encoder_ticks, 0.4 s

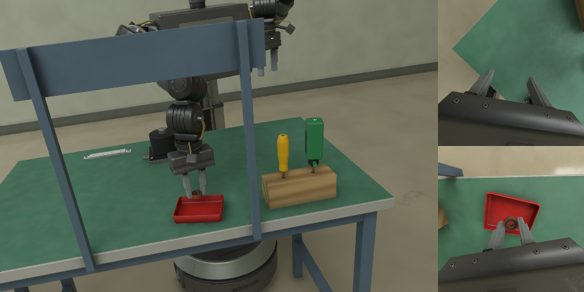R joints 98 15 -128 57 -62 25 -45, 662 -266 72, 0 0 -100, 0 -100 0, 29. L joints 130 19 -104 132 -64 28 53, 369 121 283, 0 0 -100, 47 -88 0, 72. Torso joints 770. Base. Camera 1496 -472 575, -87 30 -41, 36 93 -10
3158,2221,586,2693,1342,2337,1540,29,3526,2268,868,3553,1322,2363,2651,72,770,0,0,2048

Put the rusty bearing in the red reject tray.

3101,2211,586,2669,1377,2308,1544,19,3527,2268,869,3554,1322,2362,2653,72,770,0,0,2048
